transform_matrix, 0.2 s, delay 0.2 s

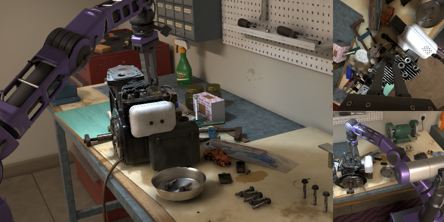R 585 392 262, 10 8 -99, -88 -45 -12, 21. Camera 34 -1009 663, 37 87 -32, 91 -41 -7
matrix: 0.458 -0.883 0.100 0.585 -0.889 -0.452 0.077 0.392 -0.023 -0.124 -0.992 0.262; gripper: 0.021

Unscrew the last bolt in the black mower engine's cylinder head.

matrix: -0.459 -0.883 0.103 0.585 -0.881 0.467 0.073 0.392 -0.113 -0.057 -0.992 0.262
